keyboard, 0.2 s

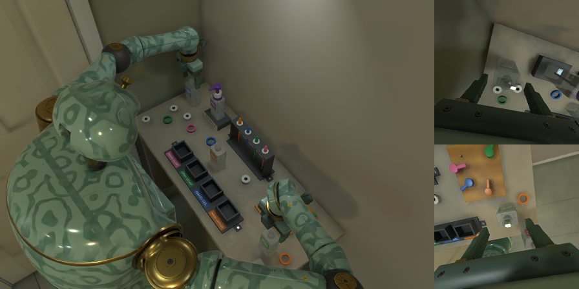R 161 1040 425, 0 100 1, 57 0 -82, 73. L -109 1074 1065, 0 100 -1, 62 -1 -78, 73. Base. Camera 2025, 0 82 57, 100 1 0

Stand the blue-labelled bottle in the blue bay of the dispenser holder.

L> f25 w1
